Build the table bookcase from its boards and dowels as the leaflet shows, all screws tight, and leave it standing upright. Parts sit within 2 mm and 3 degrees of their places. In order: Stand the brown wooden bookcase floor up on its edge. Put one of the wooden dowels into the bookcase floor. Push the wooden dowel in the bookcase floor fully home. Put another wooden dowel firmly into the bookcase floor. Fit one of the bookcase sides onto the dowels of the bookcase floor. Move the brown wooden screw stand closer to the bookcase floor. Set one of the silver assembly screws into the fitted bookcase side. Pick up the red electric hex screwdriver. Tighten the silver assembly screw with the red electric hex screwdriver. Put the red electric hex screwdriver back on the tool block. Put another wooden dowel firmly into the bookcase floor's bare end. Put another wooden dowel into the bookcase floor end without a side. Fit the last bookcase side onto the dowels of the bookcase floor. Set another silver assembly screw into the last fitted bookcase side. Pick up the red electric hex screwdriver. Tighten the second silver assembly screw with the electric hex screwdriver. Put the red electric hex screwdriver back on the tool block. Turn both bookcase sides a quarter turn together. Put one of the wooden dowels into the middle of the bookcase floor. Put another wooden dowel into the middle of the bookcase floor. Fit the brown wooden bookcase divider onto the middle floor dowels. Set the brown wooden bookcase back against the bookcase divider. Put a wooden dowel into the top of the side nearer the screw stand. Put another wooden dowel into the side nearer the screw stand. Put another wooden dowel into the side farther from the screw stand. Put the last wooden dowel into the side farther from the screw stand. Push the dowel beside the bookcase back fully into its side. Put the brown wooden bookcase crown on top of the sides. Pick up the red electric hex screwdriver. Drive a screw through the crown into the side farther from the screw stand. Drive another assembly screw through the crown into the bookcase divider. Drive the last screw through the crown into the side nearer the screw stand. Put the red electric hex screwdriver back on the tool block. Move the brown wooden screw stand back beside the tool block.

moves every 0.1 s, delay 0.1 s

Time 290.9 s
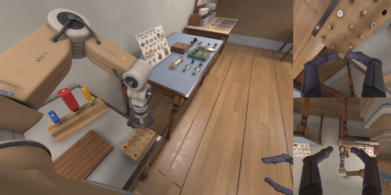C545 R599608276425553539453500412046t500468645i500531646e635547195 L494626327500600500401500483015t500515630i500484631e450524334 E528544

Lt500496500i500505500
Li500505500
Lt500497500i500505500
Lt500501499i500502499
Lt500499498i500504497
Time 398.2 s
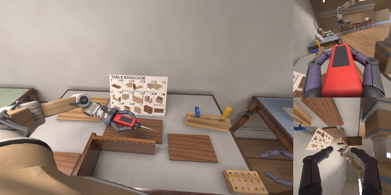C544 R606615282421553530465500406047t500468646i500531646e632551216 L481620328594505465465516408034t500525645i500474646e396580309 E528544

B504492495
B510485490
B515474483
B520464476
B525457471
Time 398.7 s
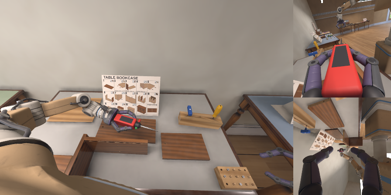C545 R608614282421554530465500406047t500468646i500531646e637551215 L484620328594504465465516408034t500525645i500474646e403580310 E528544

B529449466
B531444463
B531444462
B532441461
B531443462
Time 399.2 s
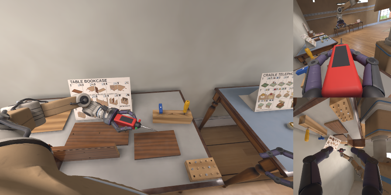C545 R607614282421553530465500406047t500468646i500531646e637551214 L482620328594505465465516408034t500525645i500474646e402580310 E528544

B529449465
B525456470
B522461474
B516472481
B510483488
